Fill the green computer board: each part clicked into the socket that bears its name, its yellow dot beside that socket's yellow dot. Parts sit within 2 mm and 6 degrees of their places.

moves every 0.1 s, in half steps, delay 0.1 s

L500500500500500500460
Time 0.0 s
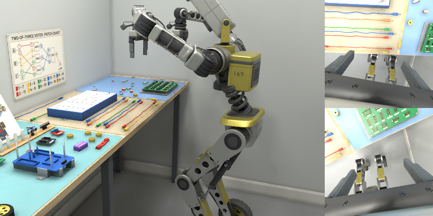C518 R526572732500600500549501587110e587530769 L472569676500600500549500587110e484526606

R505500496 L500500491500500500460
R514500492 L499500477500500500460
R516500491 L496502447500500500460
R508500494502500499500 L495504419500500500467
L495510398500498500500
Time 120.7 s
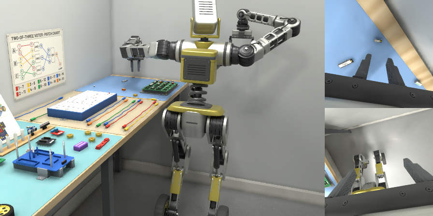C518 R618572749500600500595500469110e673530704 L454623839501600500594499535036e450575767

L489530514502492504500
L497516503
L499506503
hold
hold
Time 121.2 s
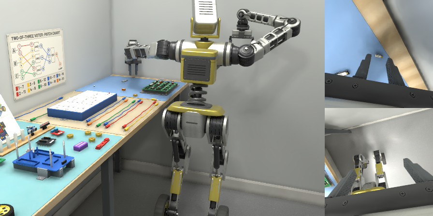C518 R618572749500600500595500469110e673530704 L450629843500600500590500543036e455577771

L500510500500498500496
L500520500500498500493
L500522500
L500516500
L500510500
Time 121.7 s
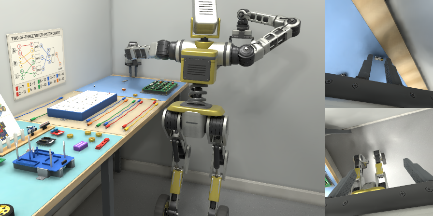C518 R618572749500600500595500469110e673530704 L450633843500600500590500544029e455578771

L500508500
hold
hold
L500498500500500500471
hold
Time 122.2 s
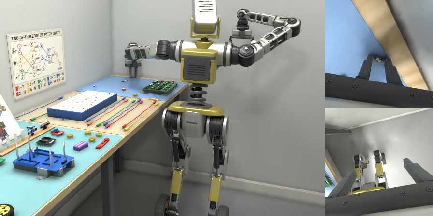C518 R618572749500600500595500469110e673530704 L450634843500600500590500544029e456579771

hold
hold
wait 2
L500482500
L505462498500502500500
L529446481500512500500
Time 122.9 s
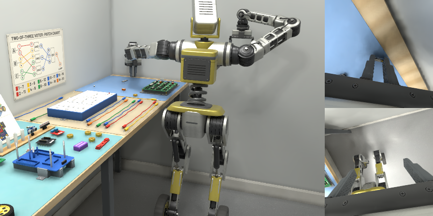C518 R618572749500600500595500469110e673530704 L450631843500600500590500544019e455579771

L558440462500522500500
L583448444500528500500
L597460433499532498500
L606474428497534499500
L608482427497534499500
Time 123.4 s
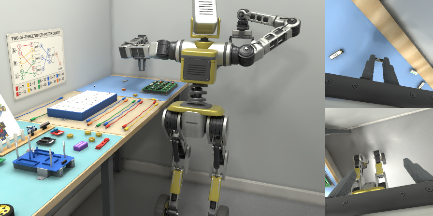C518 R618572749500600500595500469110e673530704 L469618831499600501598500522019e447575763

L610488426497534499500
L610492426497534499500e501498502
L611494425499536498500e510498513
L610494428499534498500
L601498432499532498500
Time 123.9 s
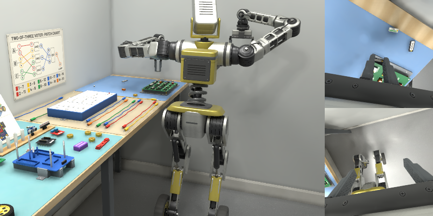C518 R618572749500600500595500469110e673531704 L498615811499600501600501490019e446574762

L590500441497528499500
L566500456497520499500
L543500473499512498500
L520500487
hold
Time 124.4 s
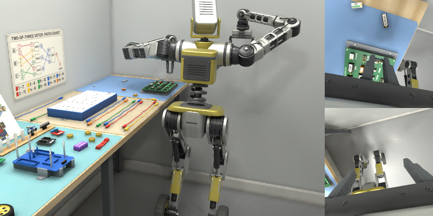C518 R618572749500600500595500469110e673530704 L516615799500600500596500472019e452577769

hold
hold
Le497492499
Le496476500
Le496470500
Le495472498
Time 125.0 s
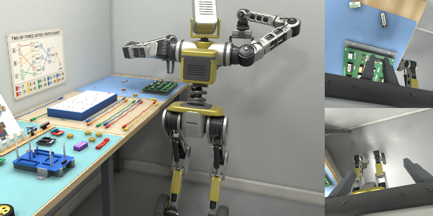C518 R618572749500600500595500469110e673531704 L516615799500600500596500472019e452575769

Le497472499
Le495470498
Le500470500
Le498478501
hold
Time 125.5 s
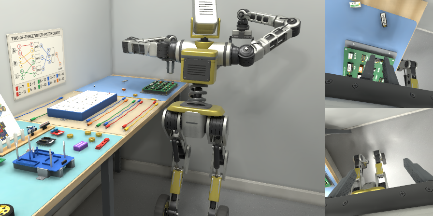C518 R618572749500600500595500469110e673531704 L516615799500600500596500472019e451568768

hold
hold
hold
B497500502
B486500511
B471499524
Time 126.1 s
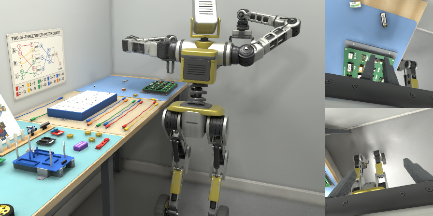C518 R618572749500600500595500470110e673530704 L516615799500600500596500472019e450566768

B459499534
B456499535
L499500498 B465499528
B481499516
hold
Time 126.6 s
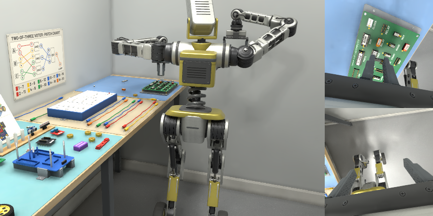C518 R606571737501600500598500480110e666530699 L499615775501600500598500482019e438566738

L502502505
hold
hold
hold
hold
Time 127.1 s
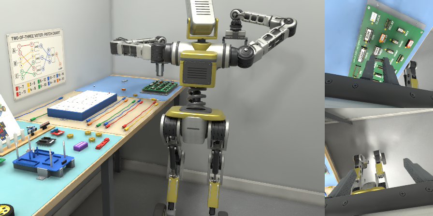C518 R606572737500600500598500481110e665530699 L499615774500600500599500483019e437566736

L511502486500506500500
L522506471500512500500
L528520464500516500500
L525532467500518500500
L516538478500514500500
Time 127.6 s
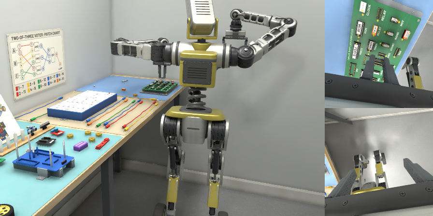C518 R606572737500600500598500481110e665530699 L503618768500600500597500474019e438567737

L507534490500508500500
L501520497
hold
L500500500
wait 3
L501500502
hold
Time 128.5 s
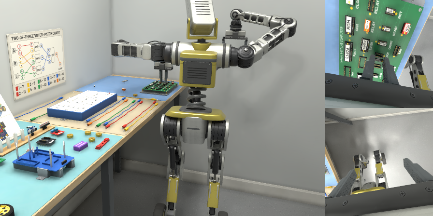C518 R606572737500600500598500481110e665530699 L505624766500600500595500469019e438569737

hold
hold
L500508500
L500516500
L500516500
L500514500
